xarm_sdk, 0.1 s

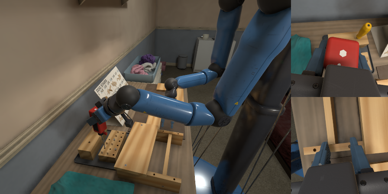R 324 70 128, 0 52 -85, 100 -1 0, 40. L 614 271 295, 72 -22 -66, -29 -96 0, 46. Base. Camera 325 693 681, 16 -84 -52, -98 -19 0
right.set_servo_cartesian([323.9, 70.2, 127.7, -180.0, -31.5, 89.7])
right.set_gripper_position(358)
left.set_servo_cartesian([614.1, 270.5, 294.9, 179.9, -49.0, -16.5])
left.set_gripper_position(416)
base.move(0.0, 0.0, 0.0)

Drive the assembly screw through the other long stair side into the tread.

right.set_servo_cartesian([323.2, 69.8, 127.2, -180.0, -31.6, 89.7])
left.set_servo_cartesian([657.9, 251.5, 287.3, 180.7, -49.5, -10.3])
left.set_gripper_position(328)
base.move(0.1, 0.0, 0.0)
